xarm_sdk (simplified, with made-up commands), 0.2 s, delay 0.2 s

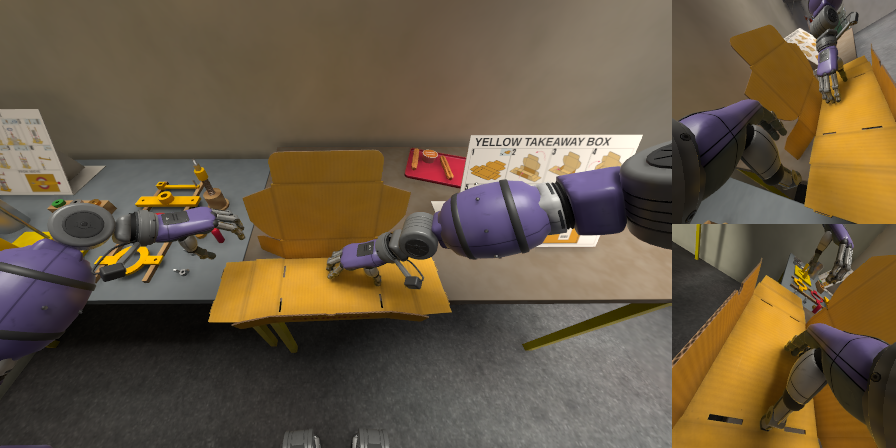R 422 -49 794, 2 3 -100, 20 98 4, 96, tips 15 -15 121, 21 106 124, 4 106 125, -13 107 121. L 460 252 894, 17 -24 -96, -54 79 -29, 62, tips 15 -8 124, 21 -85 126, 4 -85 125, -13 -86 122. Base. Head -1 50. Camera 157 0 1320, 65 -1 -76, -1 -100 0
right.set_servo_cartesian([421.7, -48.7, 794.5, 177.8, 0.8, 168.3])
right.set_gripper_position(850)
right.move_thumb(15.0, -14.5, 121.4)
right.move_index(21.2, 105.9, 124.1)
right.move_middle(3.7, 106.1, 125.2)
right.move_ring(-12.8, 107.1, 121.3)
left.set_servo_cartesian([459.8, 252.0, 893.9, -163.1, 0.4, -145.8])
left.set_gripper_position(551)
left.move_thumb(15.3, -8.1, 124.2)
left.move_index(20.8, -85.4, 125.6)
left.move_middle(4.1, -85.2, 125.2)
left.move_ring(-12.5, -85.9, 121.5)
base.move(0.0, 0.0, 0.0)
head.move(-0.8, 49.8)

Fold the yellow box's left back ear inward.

right.set_servo_cartesian([417.1, -51.8, 780.3, 177.9, 0.0, 167.9])
right.set_gripper_position(801)
right.move_thumb(18.4, -7.4, 123.2)
right.move_index(21.3, 105.9, 124.4)
right.move_middle(3.8, 97.0, 128.2)
right.move_ring(-12.8, 107.0, 121.3)
left.set_servo_cartesian([519.8, 247.3, 846.2, -168.2, -0.6, -148.1])
left.set_gripper_position(552)
left.move_thumb(15.3, -8.5, 124.2)
left.move_index(20.7, -85.0, 125.6)
left.move_middle(4.0, -85.3, 125.0)
left.move_ring(-12.6, -86.1, 121.6)
base.move(-0.1, 0.0, 0.0)
